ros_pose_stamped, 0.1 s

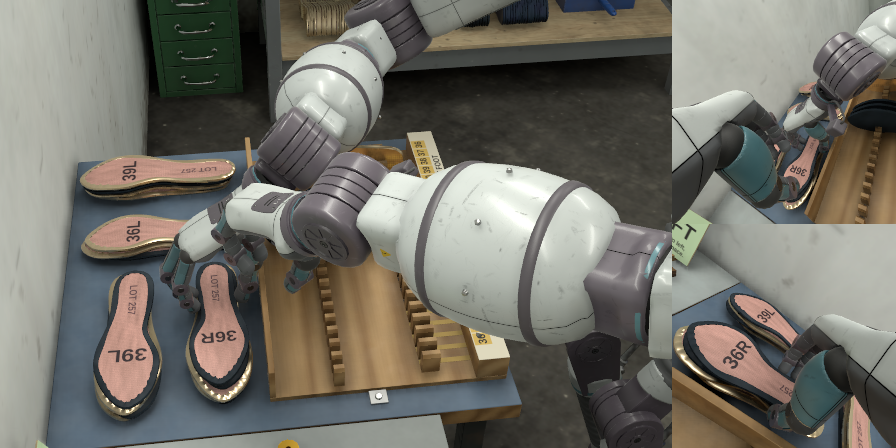R 754 104 39, 4 0 -100, 99 10 4, 47, tips 21 24 153, 29 91 154, 6 92 154. L 679 240 213, 0 -20 -98, -72 68 -14, 37, tips 22 -29 153, 30 -86 154, 6 -86 154. Base. Camera 712 1062 993, -10 -75 -66, -99 12 1
right_pose: {position: {x: 0.7540, y: 0.1043, z: 0.0393}, orientation: {x: 0.671, y: 0.741, z: 0.014, w: 0.015}}
right_gripper: {position: 0.0470}
right_thumb: {thumb_x: 0.0214, thumb_y: 0.0241, thumb_z: 0.1531}
right_index: {index_x: 0.0294, index_y: 0.0913, index_z: 0.1543}
right_middle: {middle_x: 0.0055, middle_y: 0.0915, middle_z: 0.1540}
left_pose: {position: {x: 0.6792, y: 0.2405, z: 0.2130}, orientation: {x: 0.387, y: -0.916, z: 0.094, w: 0.041}}
left_gripper: {position: 0.0367}
left_thumb: {thumb_x: 0.0217, thumb_y: -0.0293, thumb_z: 0.1529}
left_index: {index_x: 0.0303, index_y: -0.0865, index_z: 0.1543}
left_middle: {middle_x: 0.0060, middle_y: -0.0862, middle_z: 0.1542}
base: {forward: 0.0000, left: 0.0000, turn_left: 0.000}

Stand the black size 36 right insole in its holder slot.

right_pose: {position: {x: 0.7540, y: 0.1043, z: 0.0413}, orientation: {x: 0.671, y: 0.741, z: 0.014, w: 0.015}}
right_gripper: {position: 0.0320}
right_thumb: {thumb_x: 0.0225, thumb_y: 0.0446, thumb_z: 0.1492}
right_index: {index_x: 0.0294, index_y: 0.0789, index_z: 0.1522}
right_middle: {middle_x: 0.0057, middle_y: 0.0832, middle_z: 0.1520}
left_gripper: {position: 0.0368}
left_middle: {middle_x: 0.0060, middle_y: -0.0862, middle_z: 0.1540}
base: {forward: -0.0001, left: -0.0002, turn_left: 0.000}
